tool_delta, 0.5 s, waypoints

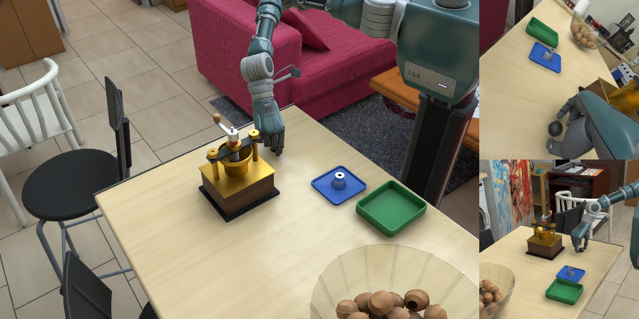R 46 781 907, 0 100 0, 23 0 -97, 25, tips 15 18 124, 15 73 125, 7 44 72, -10 40 63, -22 40 56. Camera 796, -5 67 74, 100 7 0

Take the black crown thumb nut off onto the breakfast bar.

R501500474501500500481t501510499i501493499m500500500r500500502l501500500
